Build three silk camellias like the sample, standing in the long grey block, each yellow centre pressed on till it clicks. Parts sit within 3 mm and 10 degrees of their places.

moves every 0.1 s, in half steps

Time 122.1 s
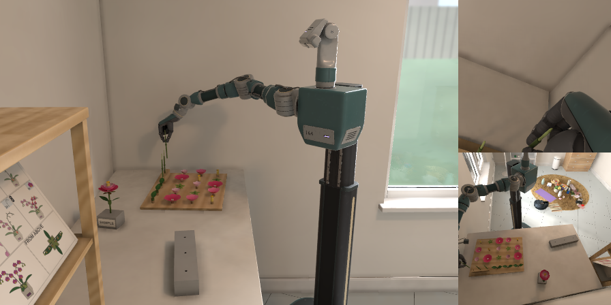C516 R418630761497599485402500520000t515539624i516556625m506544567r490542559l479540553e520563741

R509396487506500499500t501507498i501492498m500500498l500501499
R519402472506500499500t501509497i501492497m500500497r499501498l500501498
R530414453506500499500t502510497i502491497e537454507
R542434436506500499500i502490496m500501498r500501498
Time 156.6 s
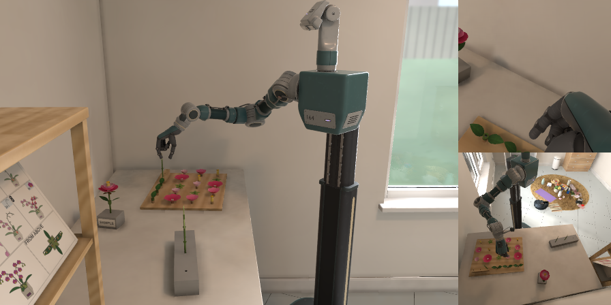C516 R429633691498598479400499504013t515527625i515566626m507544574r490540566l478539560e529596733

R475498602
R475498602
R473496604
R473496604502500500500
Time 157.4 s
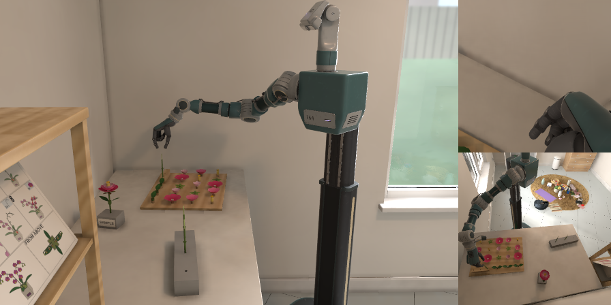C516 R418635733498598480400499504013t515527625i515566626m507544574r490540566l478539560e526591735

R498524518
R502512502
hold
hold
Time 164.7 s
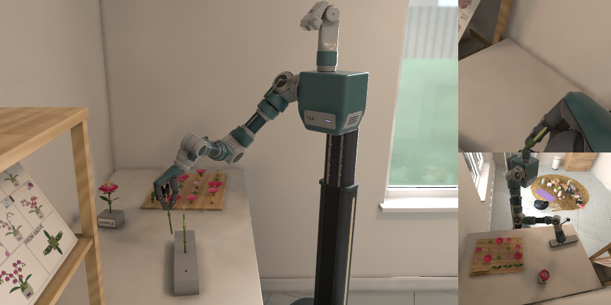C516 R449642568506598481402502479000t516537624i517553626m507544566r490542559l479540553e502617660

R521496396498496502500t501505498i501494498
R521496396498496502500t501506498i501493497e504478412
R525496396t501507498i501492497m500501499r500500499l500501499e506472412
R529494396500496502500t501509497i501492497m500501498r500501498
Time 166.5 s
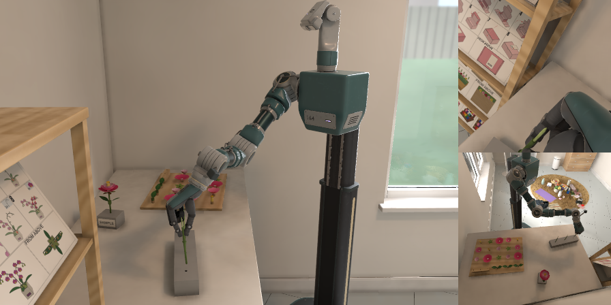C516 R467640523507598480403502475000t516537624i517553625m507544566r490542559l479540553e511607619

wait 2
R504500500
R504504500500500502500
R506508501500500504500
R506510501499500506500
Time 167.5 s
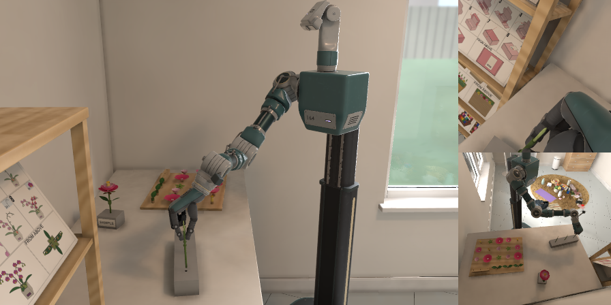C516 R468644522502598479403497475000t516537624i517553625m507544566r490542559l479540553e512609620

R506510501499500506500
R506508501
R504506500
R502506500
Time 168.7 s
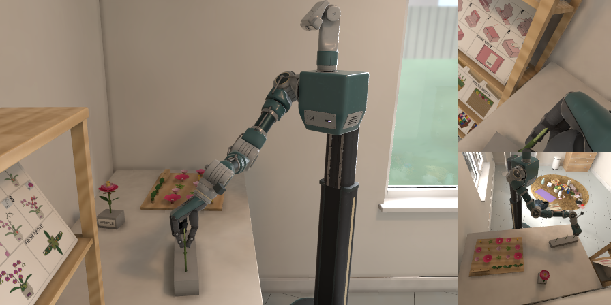C516 R468650522500598478403494475000t516537624i517553625m507544566r490542559l479540553e514611621

R504510500
R504510500t500505498i501496499r500500501
R502510500
R502510500
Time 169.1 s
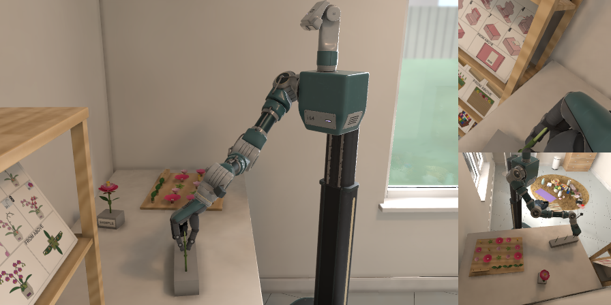C516 R468652522500598478403494474000t515538624i517554626m507544566r490542560l479540553e514611621

R502510500
R504508500
R504508500
hold
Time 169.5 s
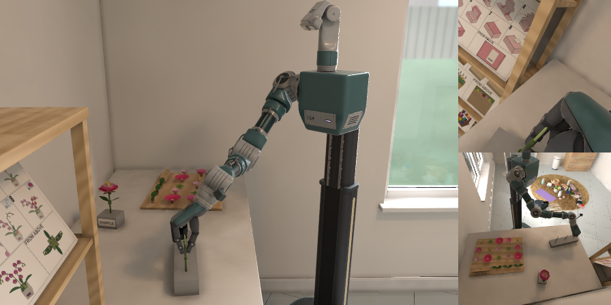C516 R468654522500598478403494474000t515538624i517554626m507544566r490542560l479540554e515612621

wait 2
Rt500502499i500497499
Rt500501500i500499500
Rt500499500i500501500
Rt500498500i500502500
Rt500498500i500503500
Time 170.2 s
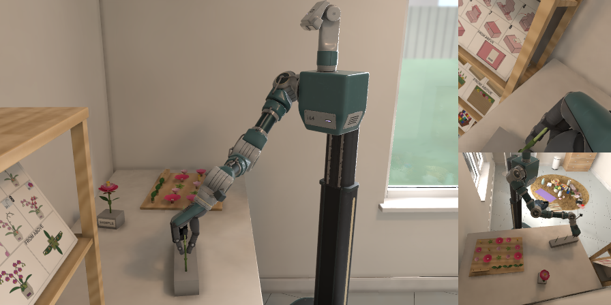C516 R468655522500598478403494475000t515536624i517555626m507544566r490542560l479540554e515612621

Rt500497500i500503500
Rt500491500i499511499m500500502r500500502l500500502
Rm500501504
Rt500495501
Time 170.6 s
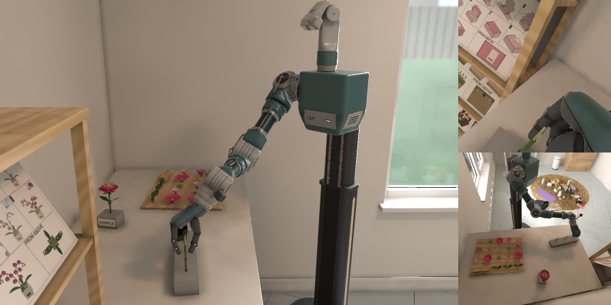C516 R468655522500598478403494475012t515528624i516565625m507544569r490542561l479540555e515612621

Ri499503500m500501503r500500502l500500502
R502488500m500500502e490492499
R502468500m500500502r500500502
R502442504r500500502l500500502
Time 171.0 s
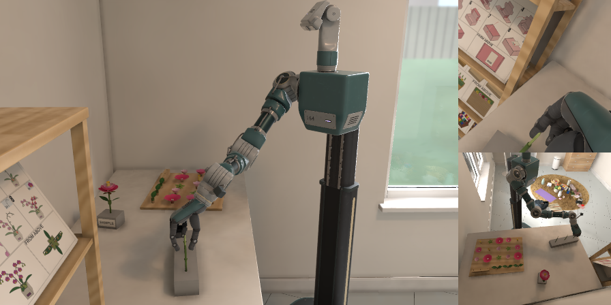C516 R468650522500598478403494475013t515527625i515567625m507545572r490542563l478540557e513611621

R503416508t500499500m500500502
R493418532r500499501
R484446569l500499501
R475476596m499499501r500499501
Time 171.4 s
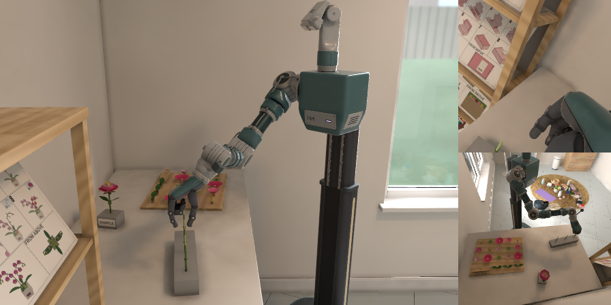C516 R465636533499598478403494475014t515526625i515567625m507544573r490541565l478540559e509611627

R472490606
R472498606r500499501l501500501e474518592
R474500606502498498500
R472500606
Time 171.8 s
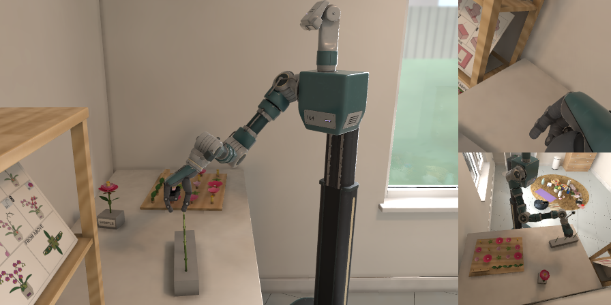C516 R458635556500598478404495474013t515526625i515567625m506543574r490540566l479539560e504616647

R473502604
R473504604
R475506604502500498500
R475510604
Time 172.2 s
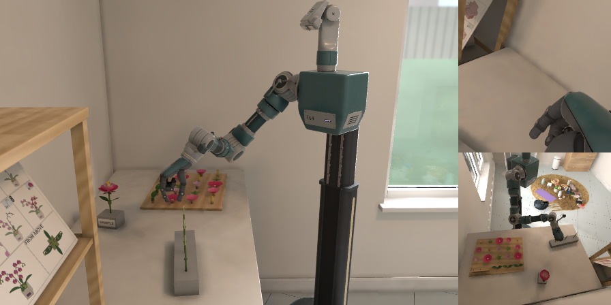C516 R452637579501598479403495474013t515526625i515567625m506543574r490540566l479539560e502618668

R473514602500500498500e499486598
R473518602
R473522602
R473524602502500498500
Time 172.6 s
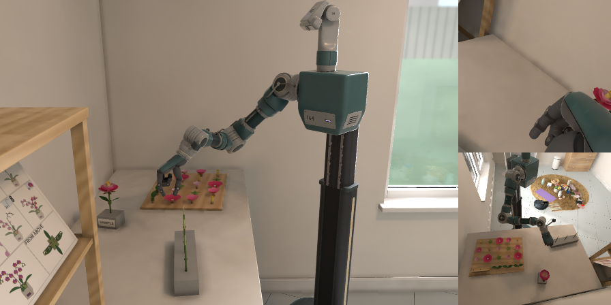C516 R445641602502598479403496474013t515526625i515567625m506543574r490540566l479539560e504614690

R473524602
R473524600
R473524600
R473524600500500498500
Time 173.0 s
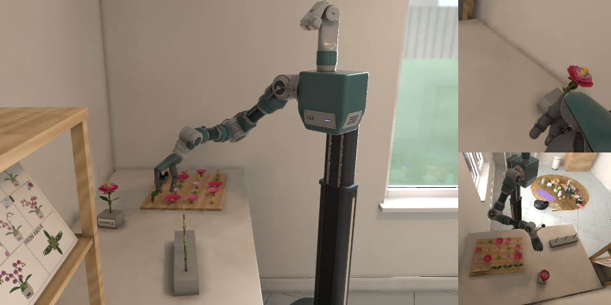C516 R438647624503598480403497474013t515526625i515567625m506543574r490540566l479539560e507607708

R473524602
R473524602
R473524600502500500500
R473524600502500498500
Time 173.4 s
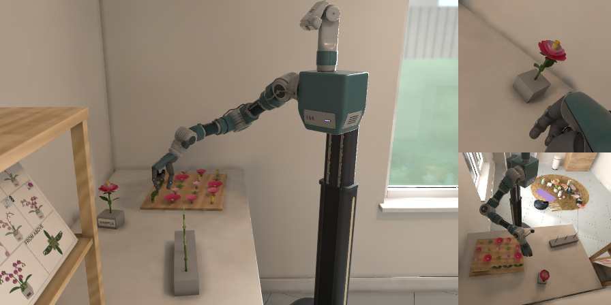C516 R432653647504598480403498474013t515526625i515567625m506543574r490540566l479539560e512599721

R473524600e511458539
R473524600e509462533
R471524602
R471524602
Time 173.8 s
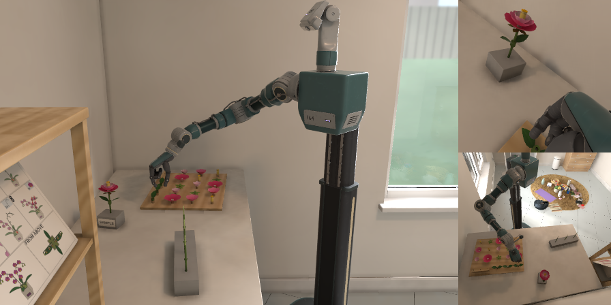C516 R425658669504598480403499474013t515526625i515567625m506543574r490540566l479539560e514591728

R473522600
R473524598
R473526594
R481530573
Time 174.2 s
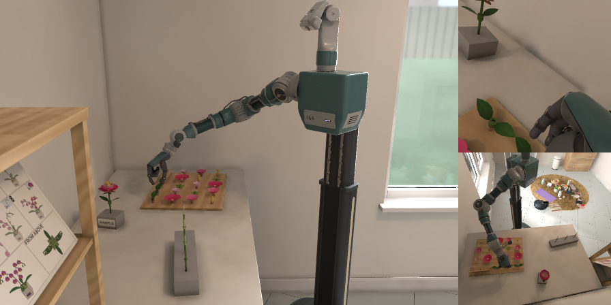C516 R419664690504598480403499475013t515526625i515567625m506543574r490540566l479539560e515589729

R492536541
R499530516
hold
hold
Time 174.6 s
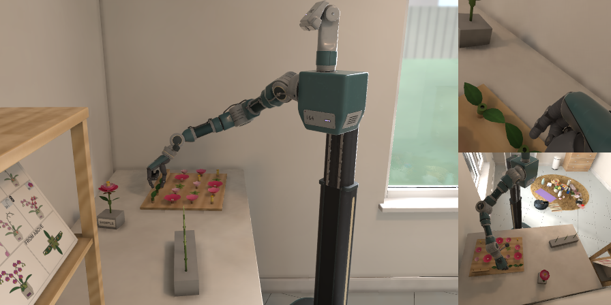C516 R418669694505598480403500474013t515526625i515567625m506543574r490540566l479539560e514594726

R504498498
hold
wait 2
R500496498
hold
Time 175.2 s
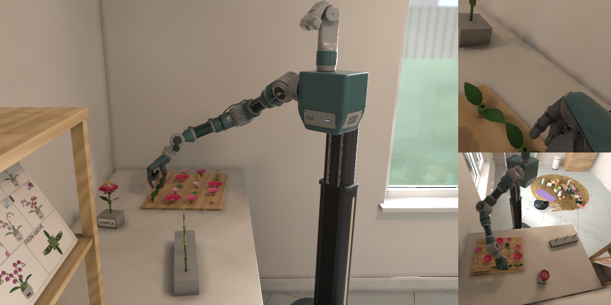C516 R418670694505598481403499474013t515526625i515567625m506543574r490540566l479539560e514594726

hold
hold
R504510500500500498500
R504524500
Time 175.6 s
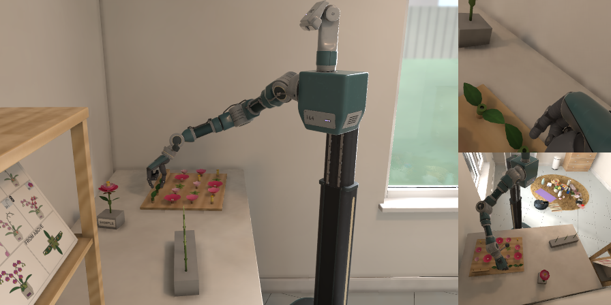C516 R418670694505598481403500474013t515526625i515567625m506543574r490540566l479539560e514594726

R504526498
R504520498
hold
R504502498
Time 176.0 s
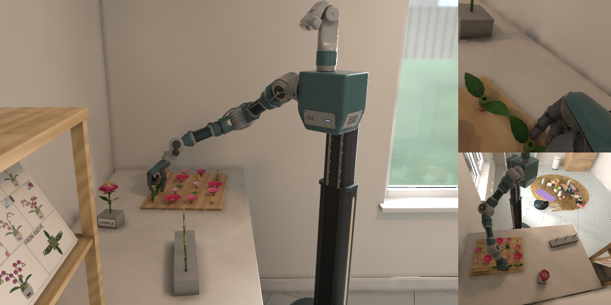C516 R418675694506598481403501474013t515526625i515567625m506543574r490540566l479539560e514597723

hold
hold
Rt500504499i500498500
Rt500506499i500496500
Rt500506500
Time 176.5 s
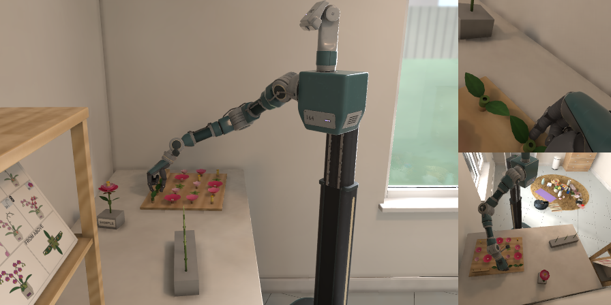C516 R418675694506598481403501474008t515531624i516564625m506543574r490540566l479539560e514598723

Ri500496500
Rt500503500i500496500
Rt500504500i500496500
Rt500504500i500496500
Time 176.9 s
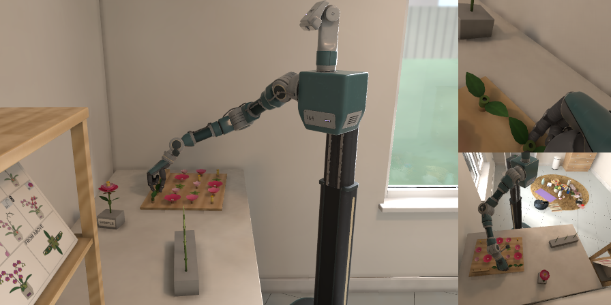C516 R418675694506598481403501474002t515534624i516560626m506543574r490540566l479539560e514598723

Rt500504500
Rt500503499i500496499l500500499
Rt501507497i501492497m500500498r500500498l500500498
Rt501510496i502489496m501500497r500500497l500500497
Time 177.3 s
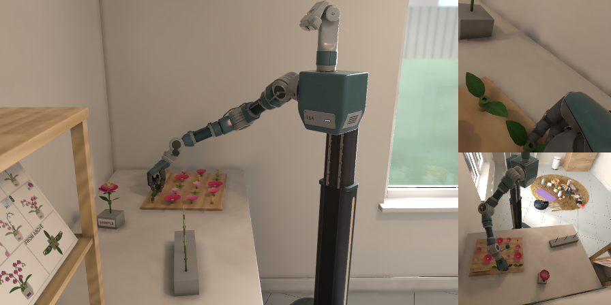C516 R418675694506598481403500474000t515536624i516559625m506544573r490540565l479539559e514598723

hold
Rt502511497i502490497m500500497r500500497l501500497
Rm500500497r500500497
Rt502510497m500500497l501501498
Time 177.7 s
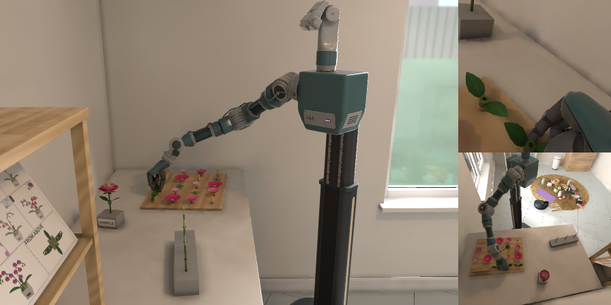C516 R418675694506598481403501474000t515536624i516559625m506544569r491540561l479539555e514598723

R504494500m500500497r500500497l500500498
R504486500
R504474500i501489496m500500497r500500497l500500498
R504462496
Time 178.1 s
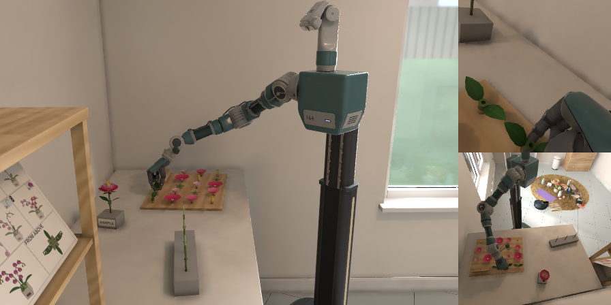C516 R418672694506598481403500474000t515536624i516558625m507544566r491540558l479540553e514596725

R507452489m500500497r499501498l500501498
R520452460
R531458426500502500500
R537464407m500501498r500502499l500501499
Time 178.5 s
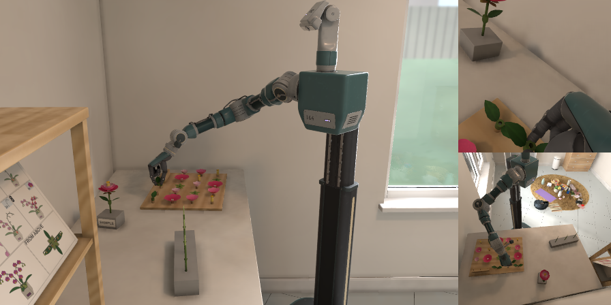C516 R422662683505598481403500475000t515536624i516558625m507544564r490541557l479541552e515589730

R539470403500502498500
R539472403500504498500
R539472401500504500500
R541474401
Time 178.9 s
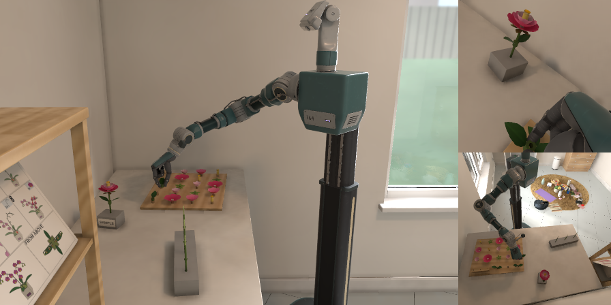C516 R429656662505598481403500477000t515536624i516558625m507545562r490542556l478542551e514590728

R539472403498502500500
R539472405498504500500
R539472403500504500500
R539474403500504500500
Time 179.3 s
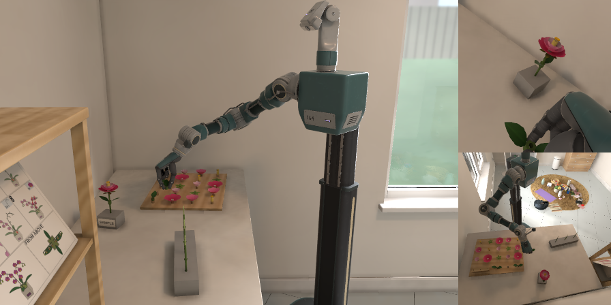C516 R437650640504598481402500480000t515536624i516558625m507545562r490542556l478542551e511597722

R537472403500504500500
R539472405500504500500
R539472405
R539474405500502500500
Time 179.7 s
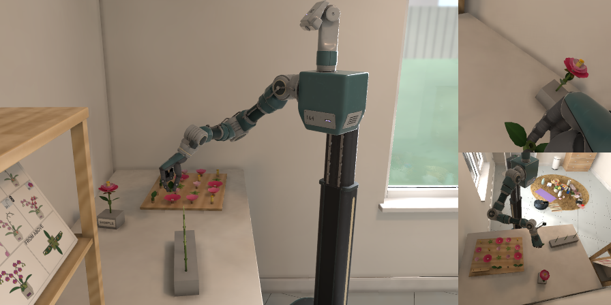C516 R445645619503598481402500482000t515536624i516558625m507545562r490542556l478542551e507606708

R537474403500504500500
R537472403500504500500
R537472403
R539474405500502500500
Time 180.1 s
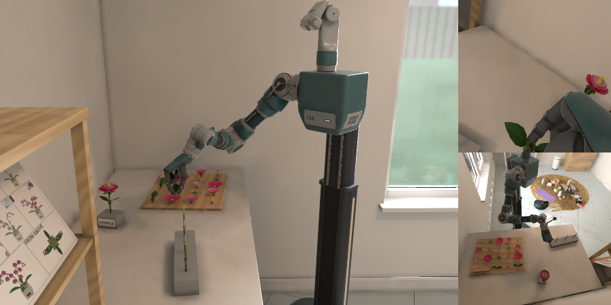C516 R452639597503598481401500485000t515536624i516558625m507545562r490542556l478542551e503614689

R539474405500504500500e486514406
R536474409
R532476415
R526480434t503510497r500501500
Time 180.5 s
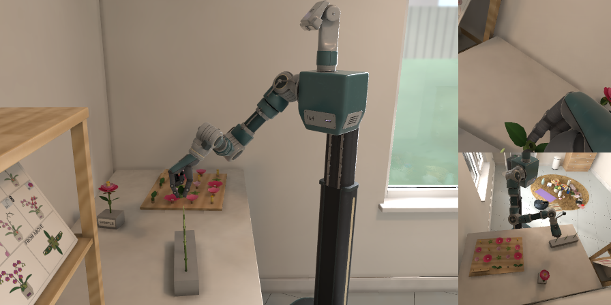C516 R460634578503598481401500486000t515536624i516558625m507545562r490542556l478542551e501617669

R518486455
R510492479
hold
R504498500
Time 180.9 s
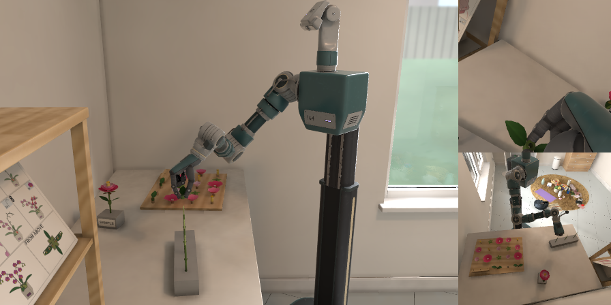C516 R461632574503598481401500486000t516536624i516558625m507545562r490543556l478542551e501617663

R504500500500502502500
hold
R504498500500500500500
R502498500
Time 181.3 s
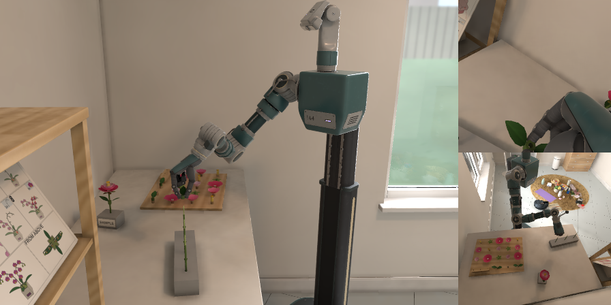C516 R461632574503598481401500487000t516536624i516558625m507545562r490543556l478542551e502617662

hold
hold
R504504500
R504508500500500502500
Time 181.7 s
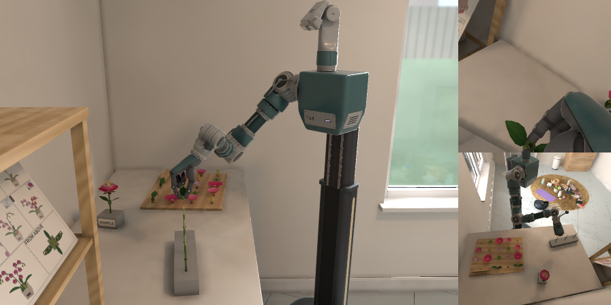C516 R461633574502598481401500487000t516536624i516558625m507545562r490543556l478542551e502617663

R504510500
R504510500498500502500
R504510500498500502500
R504510500
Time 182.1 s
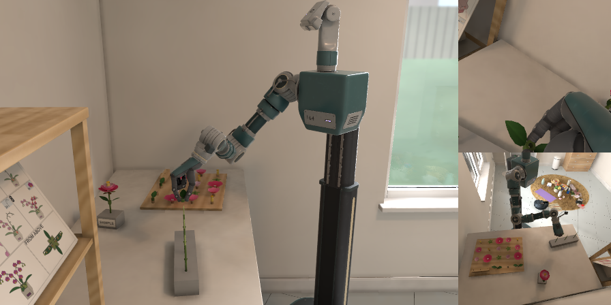C516 R461636574501598480401499487000t516536624i516558625m507545562r490543556l478542551e503618664

R504510498500500504500
R504510498
R504510500498500502500
R504510500
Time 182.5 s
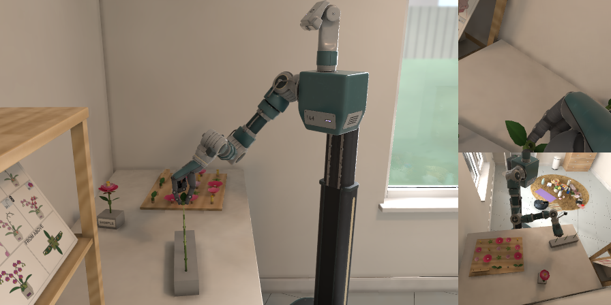C516 R461638574500598479401497487000t516536624i516558625m507545562r490543556l478542551e504619665

R504508500
R504506500500500502500
R502504500
R502504500
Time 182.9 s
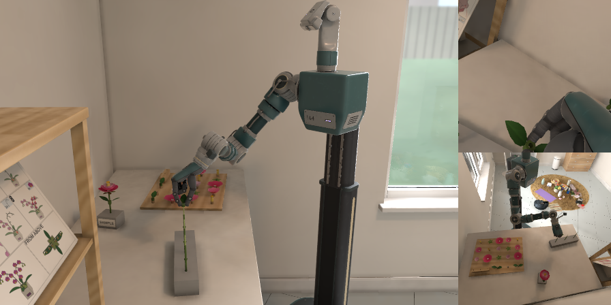C516 R461640574499598479401496487000t516536624i516558625m507545562r490543556l478542551e505620665

R502506500
R504506500
R504508500
R504510500
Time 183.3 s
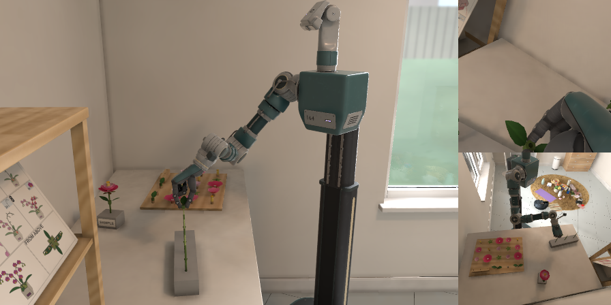C516 R461642574499598479401496487000t516536624i516558625m507545562r490543556l478542551e505620666

R502510500
R502510500
R502510498
R504508498
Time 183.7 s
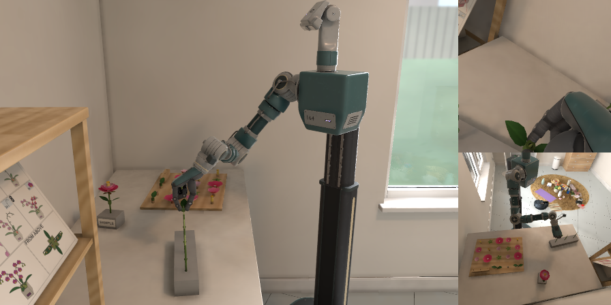C516 R461644574499598479401496487000t516536624i516558625m507545562r490543556l478542551e506621666

R504508500
R502510500
R502510500
R504510500
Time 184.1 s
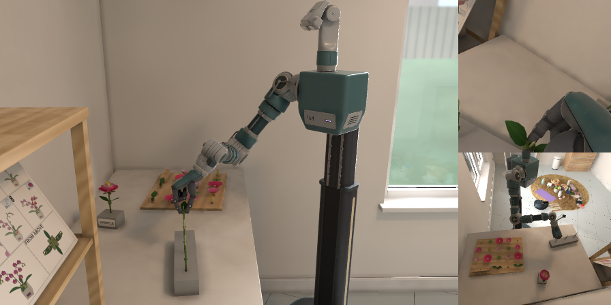C516 R461646574499598479401496487000t516536624i516558625m507545562r490543556l478542551e507621666

R504508500
R502506500
R502506500e496496504
R504508500t501510497
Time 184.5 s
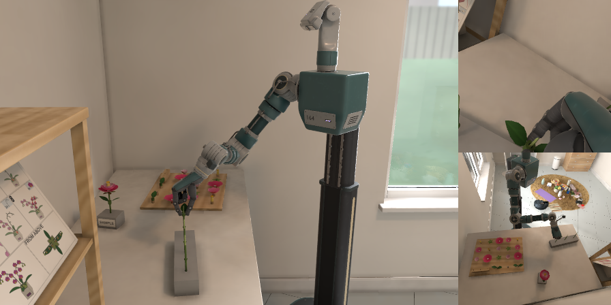C516 R461648574499598479401496487000t516536624i516558625m507545562r490543556l478542551e507621667

R502508500
R502508500
R502508500
R504510500
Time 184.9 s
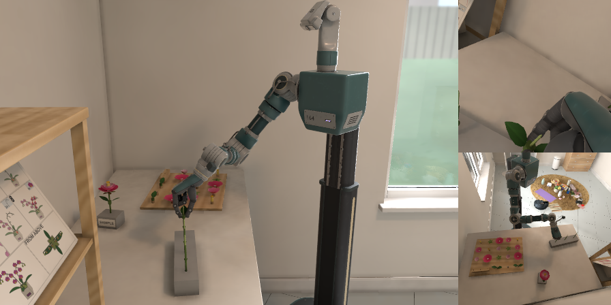C516 R461650574499598479401496487000t515536624i516558625m507545562r490543556l478542551e507622667

R504510500
R502510500
R502510500
R504510498
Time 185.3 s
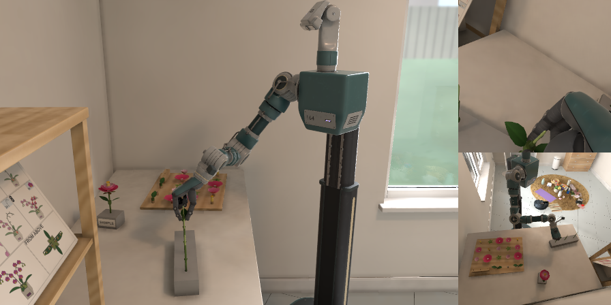C516 R461653574499598479401496487000t515536624i516558625m507545562r490543556l478542551e508622668

R504510498
R502510500
R502510500
R502510500
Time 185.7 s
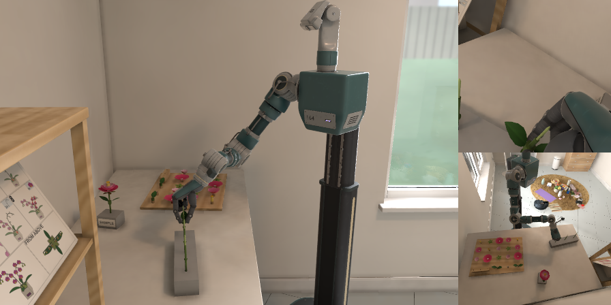C516 R461655574499598479401496487000t515536624i516558625m507545562r490543556l478542551e509623668

R504510500
R504510500
R502510500
R502508500
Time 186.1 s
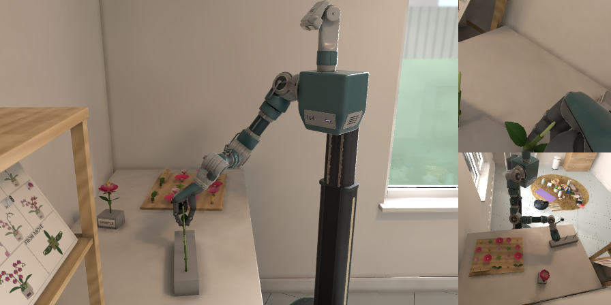C516 R461658574499598479401496487000t515536624i516558625m507545562r490543556l478542551e509623668

hold
hold
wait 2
Rt501508498i501492498
Rt500503499i500497499
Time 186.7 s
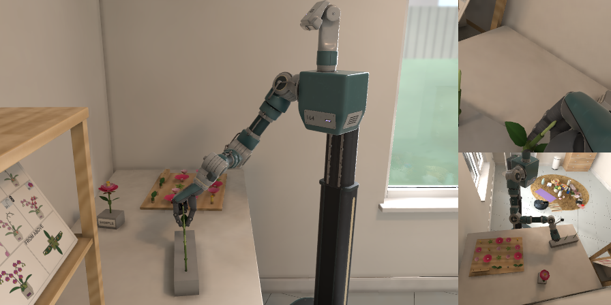C516 R461658574499598479401496487001t515536624i516558625m507545562r490543556l478542551e510623668

Rt500499500i500501500
Ri500501500
Rt501498500i500502500
Rt501498500i500502500
